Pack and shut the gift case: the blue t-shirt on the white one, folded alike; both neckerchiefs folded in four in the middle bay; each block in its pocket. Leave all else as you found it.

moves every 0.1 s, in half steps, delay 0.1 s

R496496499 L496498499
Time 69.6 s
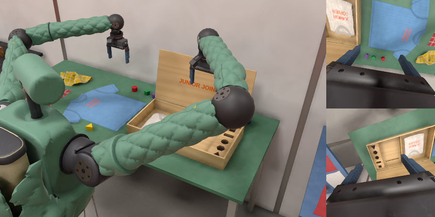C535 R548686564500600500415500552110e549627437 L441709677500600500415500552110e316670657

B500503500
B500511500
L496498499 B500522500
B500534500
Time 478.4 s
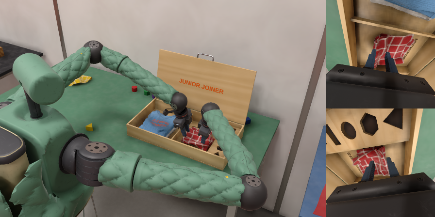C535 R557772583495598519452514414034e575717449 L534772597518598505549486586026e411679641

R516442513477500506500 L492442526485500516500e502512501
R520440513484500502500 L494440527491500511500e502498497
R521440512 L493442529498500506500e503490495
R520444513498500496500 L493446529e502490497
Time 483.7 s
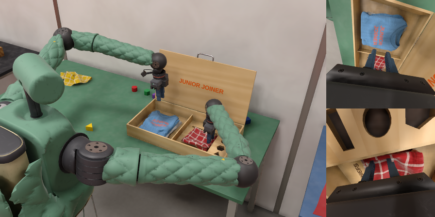C535 R567792600500600500451500413034e576724474 L500742628506600496549500587026e373667655

hold
hold
R498484499
R498468499
R498452499
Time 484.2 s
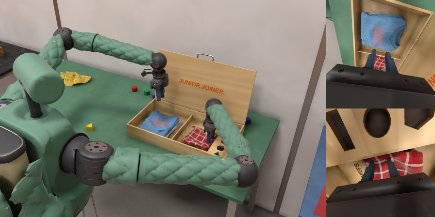C535 R567789600500600500451500413034e576723474 L500742628505600496549500587026e373667655

R498442499
R497434498
R493428496
R490428493e502478508
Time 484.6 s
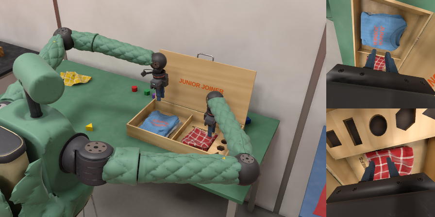C535 R567776600500600500451500413034e576719473 L500742628506600496549500587026e373667655

R487430491e501480506
R486428488e501480506
R484430487
R486428486
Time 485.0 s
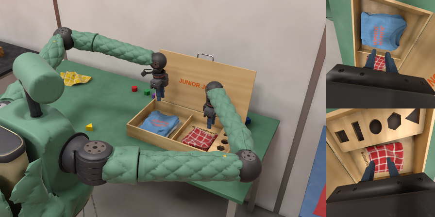C535 R565761598500600500451500413034e577714472 L500742628505600496549500587026e373667655

R484430487
R484438487
R486446488
R488456492
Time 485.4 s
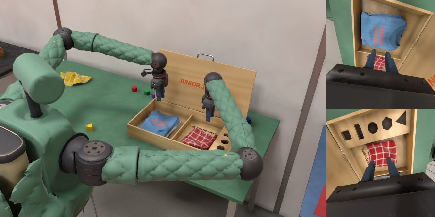C535 R562748595500600500451500413034e577710470 L500742628506600496549500587026e373667655

R492470494
R495484497
hold
hold
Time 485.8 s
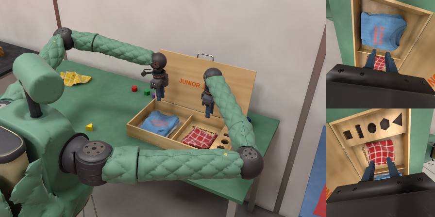C535 R561745594500600500451500413034e577709470 L500742628505600496549500587026e373667655

R496496499
R496496499
hold
B500502500
B500507500
B500516500
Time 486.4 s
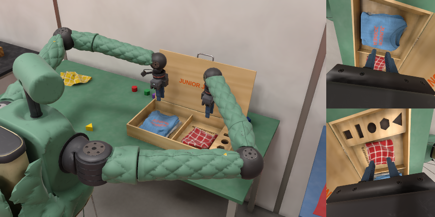C535 R561745595500600500451500413034e576709471 L499742629505600497549500587026e372667655

B500524499
B500532499
B500540500
B500547500
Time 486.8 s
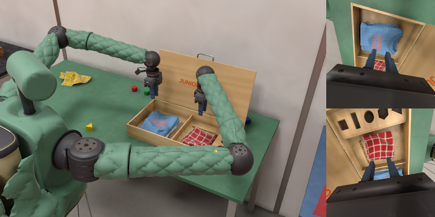C535 R549745602500600500451500413034e564709478 L487742636505600496550500587026e360667663

B500553500
B500560501
B500564500
B500567500
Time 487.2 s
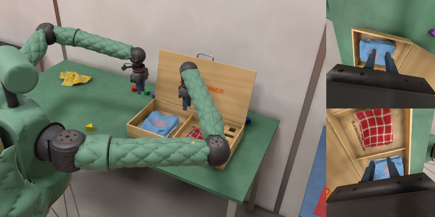C535 R525745617500600500451500413034e543709491 L463742651506600496550500587026e339667676

B500569501
B500571501
L498498499 B500571500
B500570500
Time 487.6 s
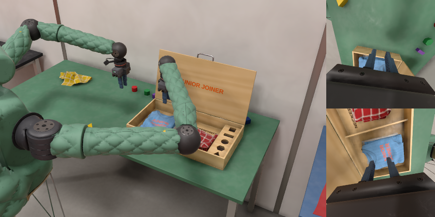C535 R499745633500600500451500413034e517709507 L437742667506600496550500587026e314667691

B500570500
B500567500
B500563500
B500558501
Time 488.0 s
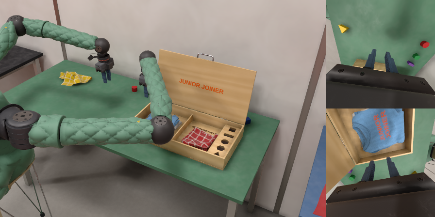C535 R474745647500600500451500413034e493709521 L413742682506600496550500587026e290667706

B500553501
B500547500
B500539500
B500532500
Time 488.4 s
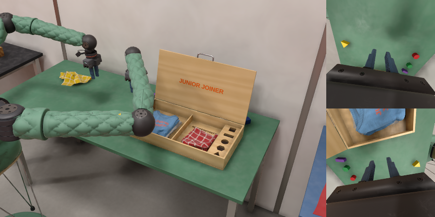C535 R460745656500600500451500413034e475709532 L398742691506600496550500587026e273667717

B500524500
B500515500
B500507500
hold
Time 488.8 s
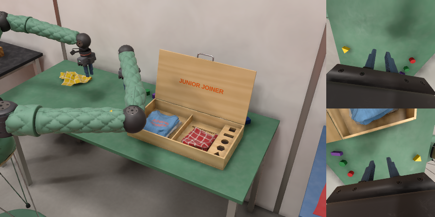C535 R454745660500600500451500413034e469709536 L392742694506600496549500587026e267667720

hold
hold
hold
hold
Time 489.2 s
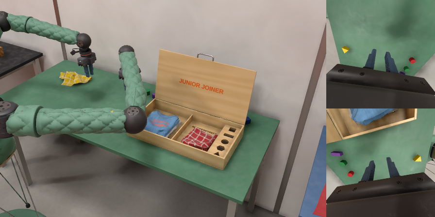C535 R454745660500600500451500413034e469709536 L392742694505600496549500587026e266667720

hold
hold
hold
R485498512500500500506 L485498512500500500514
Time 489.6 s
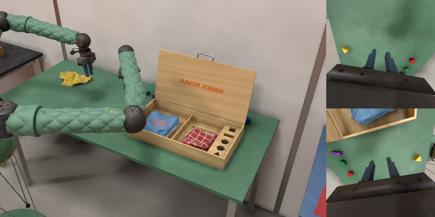C535 R454745660500600500451500413034e469709536 L392742694505600496550500587026e266667720

R470496528 L469498525
R453496546 L454500541500500500500
R445496557 L446500548e462512513
R437500566 L439500556502500501500e455512513
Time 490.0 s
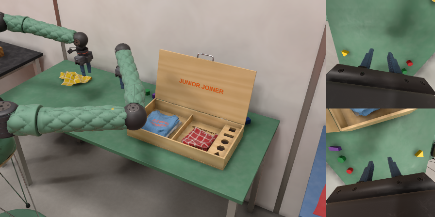C535 R446745669500600500451500413040e469710546 L384743702505600496549500587040e257668723

R433498568 L436500561e451512513
R433498568 L436502561e448518513
R433498568 L433500561e446518512
R432500570 L433500561501500503500e447518511
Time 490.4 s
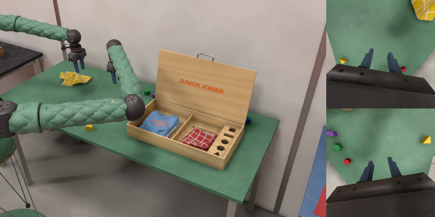C535 R430746686500600500451500413040e466710564 L369744717505600497550500587040e243670726

R432498570 L433500561e451516508
R433498568 L435500562502500501500e452516507
R433498568 L435502562502500501500e451518506
R433498568 L436500561e453520505
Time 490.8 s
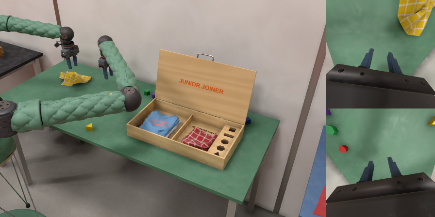C535 R418746699500600500451500413040e460710582 L357744729504600498550500587040e229671727

R431498572 L433500561502500501500e455518503
R432498570501502498500 L433502561e457518503
R431498572 L432500563502500501500e460520502
R434498571 L433500561e463520502
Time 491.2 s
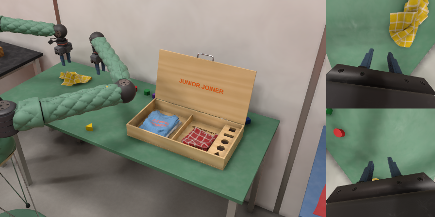C535 R403746715500600500450500413040e452709600 L343745743503600498550500587040e216673727

R436500568 L437502559501500503500e466522501
R434500567 L436500561e467518500
R434500567 L437500559502500501500e469516499
R436498568 L438500557e472516498
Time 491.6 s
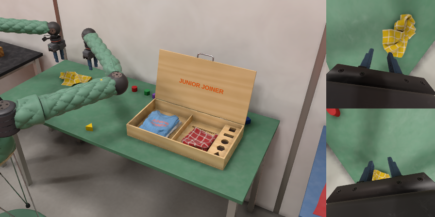C535 R389747730500600500450500413040e441709616 L329746756502600498550500587040e205676725

R435498570 L436500561503500502500e474520500
R437498566 L439500560e477518499
R437498566 L440500558e481516500
R443498561 L443500553501500503500e486516500
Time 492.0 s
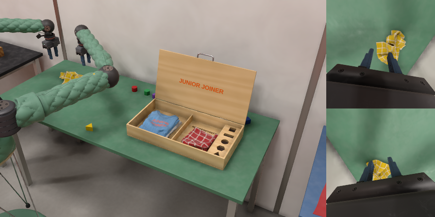C535 R374747746500600500450500413040e427708631 L315747770501600499550500587040e196678724

R451498552 L451500545e496514502
R464498536 L465498532
R475498524 L476496522
R489496509 L490496508
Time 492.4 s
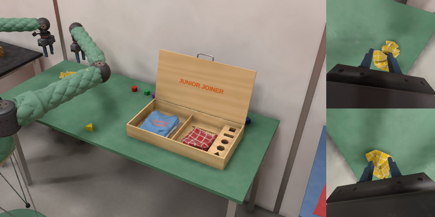C535 R366748755500600500450500413040e417707639 L306748778500600499550500587040e192680723

hold
R502496497
hold
hold
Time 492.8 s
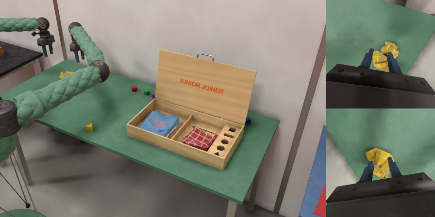C535 R365747756500600500450500413040e417707640 L306748778500600500550500587040e191680723

hold
R505496496500498500496 L507504493500496500496
R510496492500496500500 L516512487500490500500
R517498489500492500500 L527522482502482501500
